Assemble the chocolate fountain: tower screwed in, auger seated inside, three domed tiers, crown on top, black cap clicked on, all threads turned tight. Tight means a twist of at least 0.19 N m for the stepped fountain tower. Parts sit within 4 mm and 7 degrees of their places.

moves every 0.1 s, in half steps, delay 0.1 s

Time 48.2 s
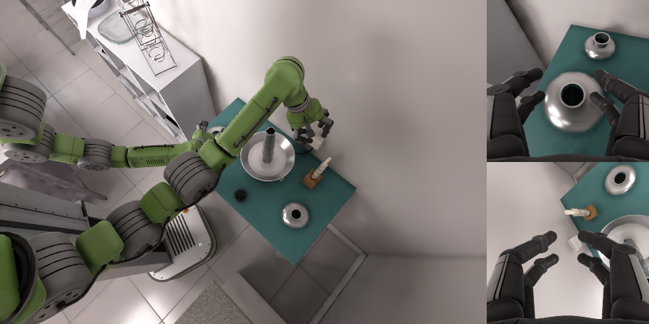C569 R552665332548587492415545474027t519478647i518521646m482522646r482478646e467632288 L459743380525561575592509462068t518542647i518458647m482458647r482542647e369684325

R530542482466456471500 L500512487522494476500
R528542481464458473500 L499510490517496482500
R528538481463460474500 L500504494511498488500
R526536482458460480500 L499504496
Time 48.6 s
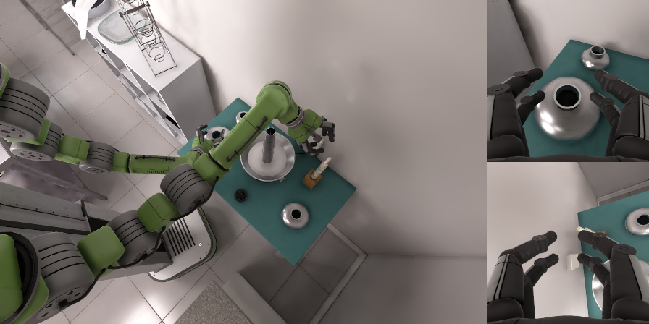C569 R559673329567574490438548438027t519478647i518522646m482522646r482478646e462643284 L460745378530545584594501466068t518542647i518458647m482458647r482542647e368689325

R522530483456460486500
R521526485455460491500
R519526486453460491500
R517526486454464493500
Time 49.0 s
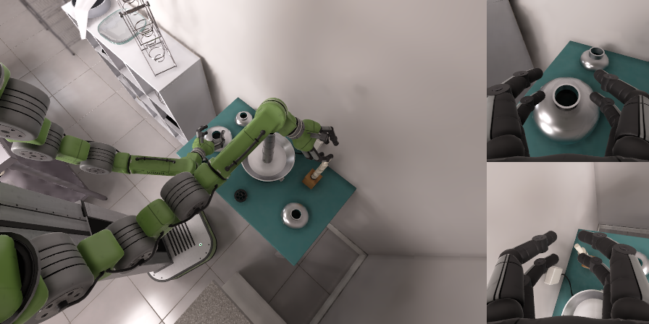C569 R565680325576564489464528411027t519478647i518522646m482522646r482478646e460650281 L460745378530544585594500466068t518542647i518458647m482458647r482542647e368690325

R515520489458468494500
R512516490469476495500
R506510492480484496500
R503502495491492499500
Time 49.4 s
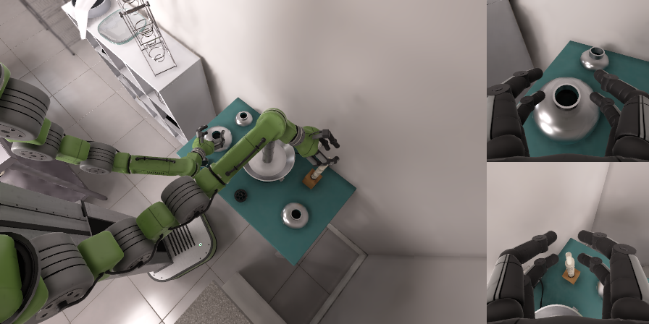C569 R568684324581558489485503401027t519478647i518522646m482522646r482478646e459653280 L460745378530544584594500466068t518542647i518458647m482458647r482542647e368690325

hold
R497498499500500500500
hold
hold
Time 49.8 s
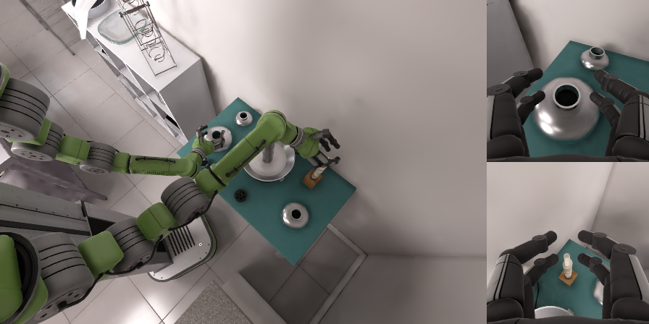C569 R568684323581558490487500401027t519478647i518522646m482522646r482478646e459654279 L460745378530544584594500466068t518542647i518458647m482458647r482542647e368690325

hold
hold
R498498501 L498498501
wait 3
R508516498
